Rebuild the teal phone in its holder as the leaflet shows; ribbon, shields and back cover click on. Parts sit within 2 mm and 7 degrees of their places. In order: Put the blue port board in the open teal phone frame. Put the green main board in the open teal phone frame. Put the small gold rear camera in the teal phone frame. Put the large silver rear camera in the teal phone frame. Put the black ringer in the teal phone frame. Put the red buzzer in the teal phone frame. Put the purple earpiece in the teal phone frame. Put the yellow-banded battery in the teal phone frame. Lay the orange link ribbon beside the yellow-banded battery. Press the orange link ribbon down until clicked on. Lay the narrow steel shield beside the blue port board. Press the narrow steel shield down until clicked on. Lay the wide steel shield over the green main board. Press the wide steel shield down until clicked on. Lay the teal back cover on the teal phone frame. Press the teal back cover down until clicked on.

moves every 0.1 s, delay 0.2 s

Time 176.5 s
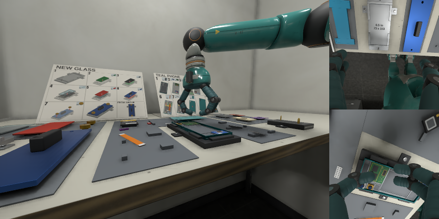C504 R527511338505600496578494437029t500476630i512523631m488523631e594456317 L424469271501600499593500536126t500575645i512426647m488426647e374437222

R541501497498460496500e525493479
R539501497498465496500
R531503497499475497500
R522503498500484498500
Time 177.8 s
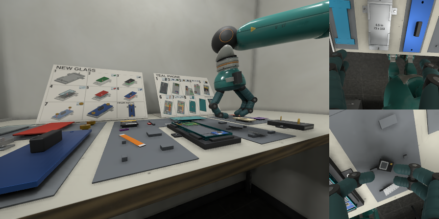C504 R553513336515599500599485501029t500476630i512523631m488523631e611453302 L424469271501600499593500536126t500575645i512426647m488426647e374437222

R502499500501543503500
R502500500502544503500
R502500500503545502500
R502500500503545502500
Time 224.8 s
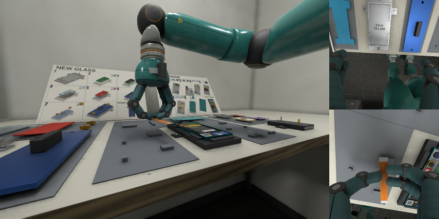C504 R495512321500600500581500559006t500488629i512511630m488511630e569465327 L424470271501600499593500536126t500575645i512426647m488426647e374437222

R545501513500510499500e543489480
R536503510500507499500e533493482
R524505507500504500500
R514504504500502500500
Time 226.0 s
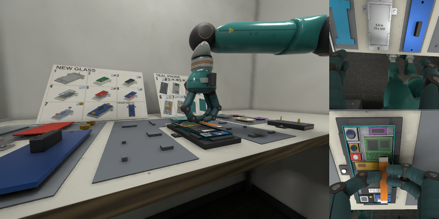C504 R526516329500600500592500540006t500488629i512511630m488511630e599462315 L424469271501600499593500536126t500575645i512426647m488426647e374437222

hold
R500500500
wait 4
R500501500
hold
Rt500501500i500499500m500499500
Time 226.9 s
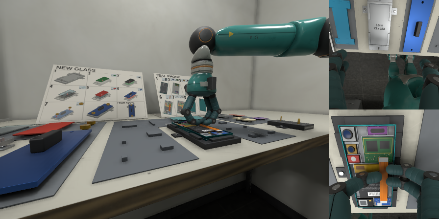C504 R526518329500600500592500540006t500488629i512511630m488510630e599463315 L424469271501600499593500536126t500575645i512426647m488426647e374437222

Rt500499500i500501500m500502500
Rt500497501i500503501m500504501
hold
Rt500497501i500503501
Rt500497501i500504501m500504501
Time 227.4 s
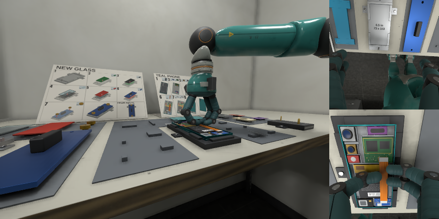C504 R526518329500600500592500540007t500487629i512512630m488511630e599463315 L424469271501600499593500536126t500575645i512426647m488426647e374437222

R501501500t500498500i500504501m500505501
Rt500498500i500505501
Rm500504501
hold
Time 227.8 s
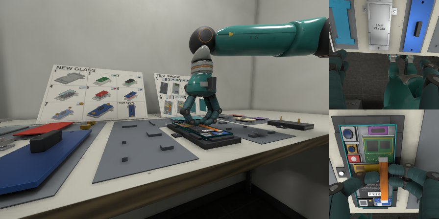C504 R526518329500600500592500540014t500484629i512515630m488515630e599463315 L424469271501600499593500536126t500575645i512426647m488426647e374437222

Rm500503501
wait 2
R500496499499503501500t500495500i500508501m500507501
R498491496499506502500i500509501m500508501
R495492490499511504500i500505500m500504500
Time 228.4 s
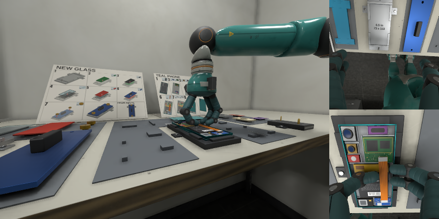C504 R526518329500600500592500540017t500483629i512517630m488518630e599463315 L424469271501600499593500536126t500575645i512426647m488426647e374437222

R493497485498515506500i500500499m500500499
R495502487498512505500i500497499m500498499
R497505493499506503500m500498500
R499508497
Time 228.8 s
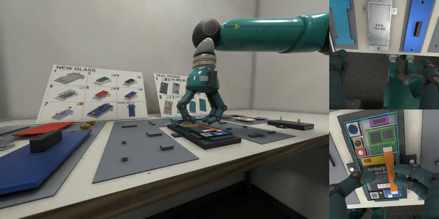C504 R523515324494600499597507523028t500478629i512523631m488523631e600462313 L424469271501600499593500536126t500575645i512426647m488426647e374437222

R500509500500501500500
R500509500
R499511500i500501501
R499513500
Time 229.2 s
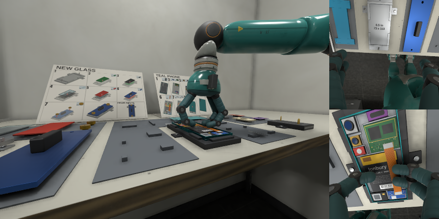C504 R523518323492600499598508519025t500478629i512520629m488520629e601462313 L424469271501600499593500536126t500575645i512426647m488426647e374437222

R499515500i500502503
R498515500i500503505m500502505
R498514500m500503506
R498509500t500500501i500504506m500503507
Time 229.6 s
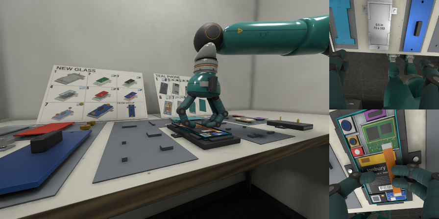C504 R523519324493600500598507519024t500478629i512519627m488519627e601463313 L424469271501600500593500536126t500575645i512426647m488426647e374437222

R498502500i500504507m500504507
R498497500i500505507m500504507
R500493500
R503491501500500499500
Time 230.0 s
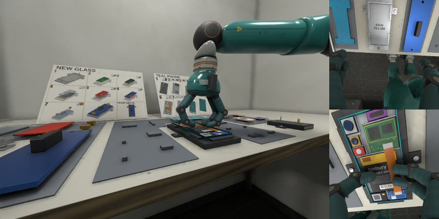C504 R523517323493600499598507519026t500478630i512520631m488521631e601463313 L424469271501600499593500536126t500575645i512426647m488426647e374437222

R506491502501500497500i500500499m500500499
R508494502501500495500i500498497m500498497
R510496502501500494500
Ri500498498
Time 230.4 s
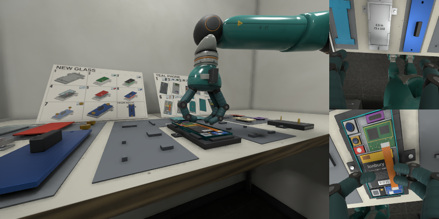C504 R525514324496600499598504519028t500478630i512523634m488523634e601461313 L424469271501600499593500536126t500575645i512426647m488426647e374437222

R502499501m500499499
hold
hold
R495499507500496499500t500496500i500504500m500504500
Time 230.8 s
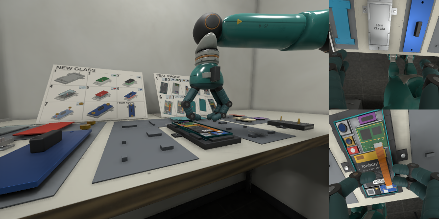C504 R527513324500600500598500519026t500478630i512521631m488521631e601461313 L424469271501600499593500536126t500575645i512426647m488426647e374437222

R489497515500490498500t500490500i500510499m500510499e483502511
R481497525501482497500e474503517
R475498533502474496500m500507500e465506520
R471500537503466495500i500503500e461507520
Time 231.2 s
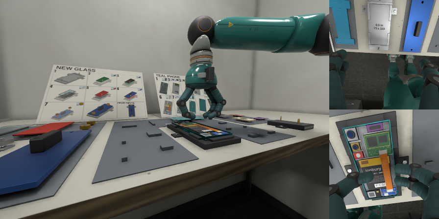C504 R524512329502600500596498529037t500472630i512526631m488526631e597461315 L424469271500600499593500536126t500575645i512426647m488426647e374437222

R470500540504461494500
R471501538505464495500
R474502534505470497500
R481504526504479498500
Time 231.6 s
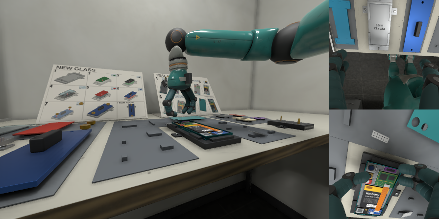C504 R512512345508599507569489572046t500468630i512531630m488531631e581464323 L424469271500600499593500536126t500575645i512426647m488426647e374437222

R488505518503488499500
R494503509501495500500
R498501503
hold
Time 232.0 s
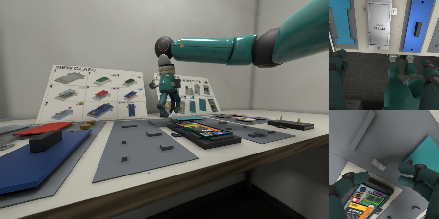C504 R505513355508599513547484587046t500468630i512531630m488531631e571465326 L424469271500600499593500536126t500575645i512426647m488426647e374437222

hold
R499499502501494500500t500496506i500509511m500509511
R498498504500488500500t500488514i500512515m500512515
R497497505500482500500t500485514i500511512m500511512
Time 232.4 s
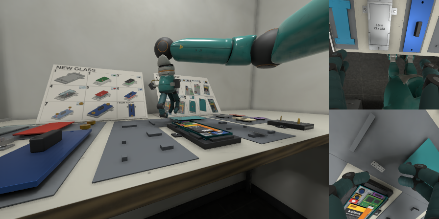C504 R504513355508599514546484587046t500468630i512531631m488531631e571466327 L424469271501600499593500536126t500575645i512426647m488426647e374437222

R497496506500478500500i500509507m500509507
R497496507500474500500i500506503
R498496507500472500500
R498496506500474500500t500499500m500501500
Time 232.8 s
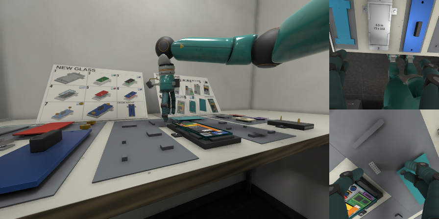C504 R503512358504599515520484597076t500453645i512546646m488546646e571465327 L424469271501600499593500536126t500575645i512426647m488426647e374437222

R498496506500476500500
R497497506500481500500
R497498505499485500500
R498498503499491500500
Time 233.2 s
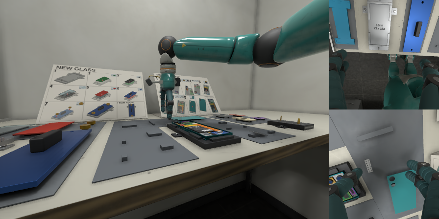C504 R502510361498599516483484597080t500451645i512548647m488548647e572465326 L424469271501600499593500536126t500575645i512426647m488426647e374437222

hold
R500500500
hold
R500502500
R501507500
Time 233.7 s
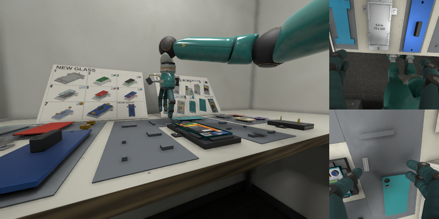C504 R501510362496599515472485595080t500451645i512548647m488548647e572465326 L424469271501600499593500536126t500575645i512426647m488426647e374437222

R501513500
R501515500
R501513500
R499508504
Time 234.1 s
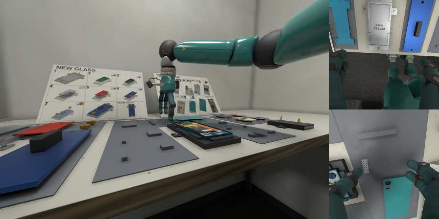C504 R501513362496599515473485595080t500451645i512548647m488548647e572466326 L424469271501600499593500536126t500575645i512426647m488426647e374437222

R498503509
R497501511
R497501512
R496500512
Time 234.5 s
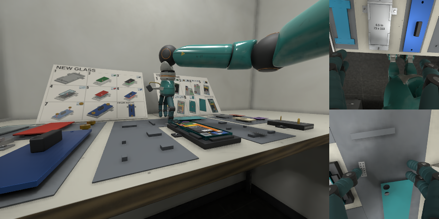C504 R501516364496599515473485595081t500450645i512548647m488548647e572468327 L424469271501600499593500536126t500575645i512426647m488426647e374437222

R497500511501501501500
R498500506
R499500502501500500500t500502500
hold
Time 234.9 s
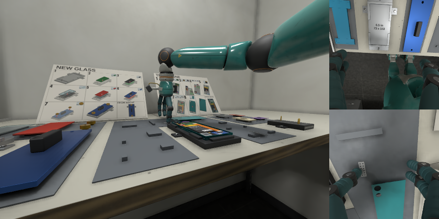C504 R500516369496599515474485595081t500450645i512548647m488548647e569468327 L424469271501600499593500536126t500575645i512426647m488426647e374437222

R500498500
R500496500
R500495500t500504500i500496500m500496499
R500495500t500509493i500488490m500488489
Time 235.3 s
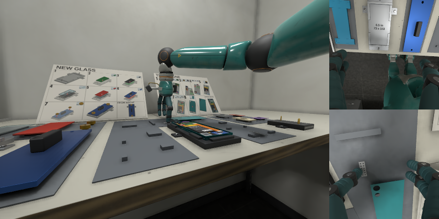C504 R500515369496599515473484595079t500451645i512548647m488548647e568468327 L424469271501600499593500536126t500575645i512426647m488426647e374437222

R500494499499500500500t500511490i500488489m500487488
R500493498t500510488i500487485m500487486
R501493497498500499500t500511489i500489491m500489492
R502495495497500499500i500489495m500490496
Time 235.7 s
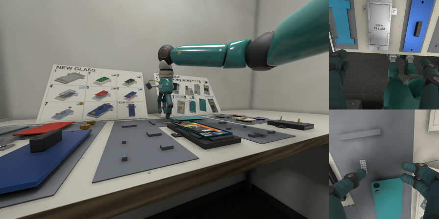C504 R500513368496599515473485595057t500461638i512536638m488535637e568467327 L424469271501600499593500536126t500575645i512426647m488426647e374437222

R502497493496500499500i500490498m500491498
R503499492495500499500t500503499i500489499m500493499
R502500492495500499500t500503500i500495500m500495500
R502502491496500498500t500506500i500495500m500495500
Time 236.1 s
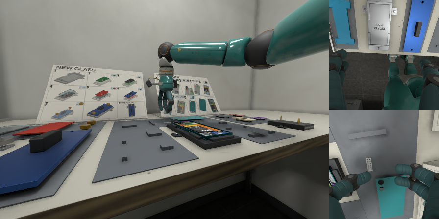C504 R500511366497599511473489596037t500471629i512525631m488525631e568466327 L424469271501600499593500536126t500575645i512426647m488426647e374437222

R502503492496500498500t500506500m500496500
R502503493497500499500
R502503494497500500500t500504500
R502502495498500500500t500504500
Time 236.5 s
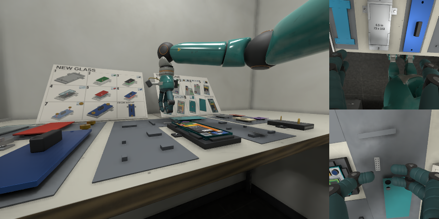C504 R501512362500600504473496596024t500477629i512518631m488518630e567466327 L424469271501600499593500536126t500575645i512426647m488426647e374437222

R501502496498500499500t500504500
R501502496t500503499i500496499m500496499
R501502497t500502500i500499500m500499500
Rt500504498i500496499m500497499
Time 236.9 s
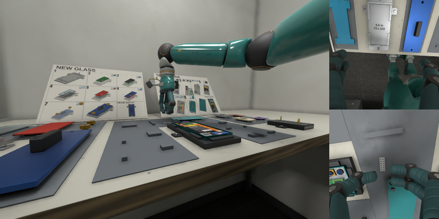C504 R502513360500600501473499596019t500481629i512517630m488517630e568467327 L424469271501600499593500536126t500575645i512426647m488426647e374437222

Rt500500501i500501501m500501501
hold
Rm500502501
R500501500
R499506500i500501500
R499513499e501502500
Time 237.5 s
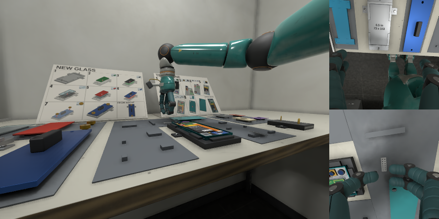C504 R502513359500600501473500596017t500482630i512516631m488516631e568467327 L424469271501600499593500536126t500575645i512426647m488426647e374437222

R500517499
R500517500
R500515500
R500510500
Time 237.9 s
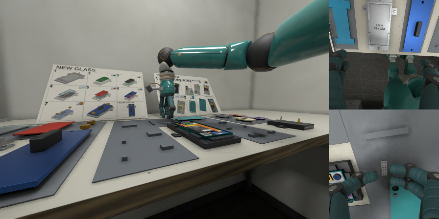C504 R502518359500600501473500596018t500482630i512517631m488517631e569468327 L424469271501600499593500536126t500575645i512426647m488426647e374437222

R500505500
hold
R500502500499500500500
hold
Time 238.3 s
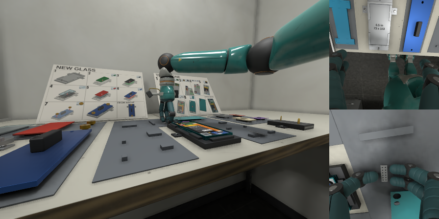C504 R502522359500600501473499596018t500482630i512517631m488517631e569470327 L424469271501600499593500536126t500575645i512426647m488426647e374437222

hold
Rt500505500i500496500m500496500
Ri500495500m500495500
Rt500505500
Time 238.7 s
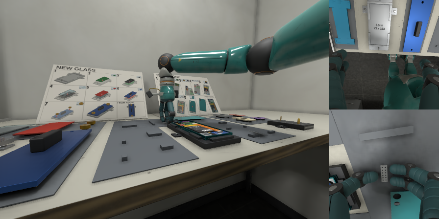C504 R502522359500600500473500596018t500482630i512517631m488517631e569470327 L424469271501600499593500536126t500575645i512426647m488426647e374437222

Rt500504500i500495500m500495500
hold
Rt500499500i500499500m500499500
Rt500502498i500498499m500498499
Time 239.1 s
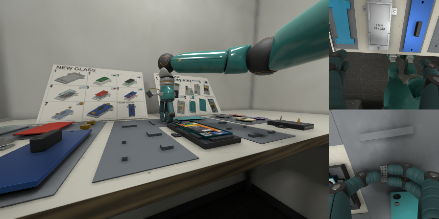C504 R502522359500600500473500596007t500487629i512512630m488512631e569470327 L424469271501600499593500536126t500575645i512426647m488426647e374437222

Ri500497499m500497499
hold
R501498499
R501494499
R500490500t500503499
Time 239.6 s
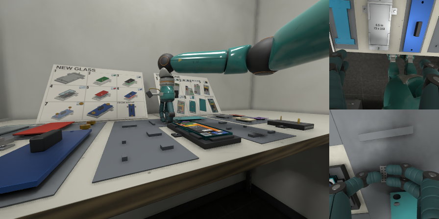C504 R502522359500600500473500596005t500488629i512510630m488510630e569470327 L424469271501600499593500536126t500575645i512426647m488426647e374437222

R500487501
R500486500
R500487500
hold
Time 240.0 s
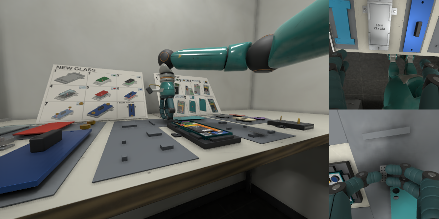C504 R502518359500600500473500596005t500488629i512510630m488510631e569469327 L424469271501600499593500536126t500575645i512426647m488426647e374437222

hold
R500500500
hold
R500499499
R502495495
R506492490
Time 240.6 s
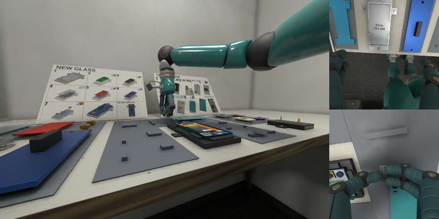C504 R502515359500600500473500596005t500488629i512510630m488510631e569467327 L424469271501600499593500536126t500575645i512426647m488426647e374437222

R512492481500499500500
R518494472
R523496463500498500500
R526498457500497500500
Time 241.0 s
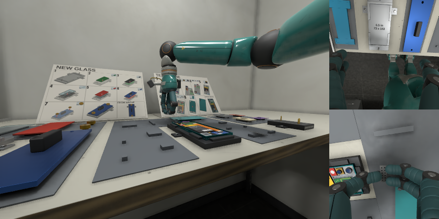C504 R505512355500600500472500596005t500488629i512510630m488510631e573466326 L424469271501600499593500536126t500575645i512426647m488426647e374437222

R529500452499497500500
R531500450499497500500e538490481
R529500452499497500500e534489480
R527500455499497500500e531488479
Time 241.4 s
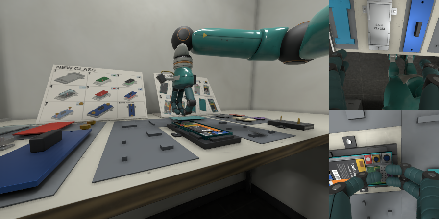C504 R516511337500600501468499595005t500488629i512510630m488510631e588464321 L424469271501600499593500536126t500575645i512426647m488426647e374437222

R523502461
R519502469499499500500
R514503478
R509504485
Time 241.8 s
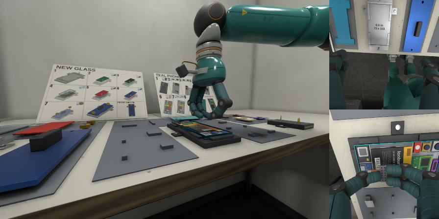C504 R527511318500600501465499594005t500488629i512510630m488510631e601459312 L424469271501600499593500536126t500575645i512426647m488426647e374437222

R504503493
R501501498
hold
hold
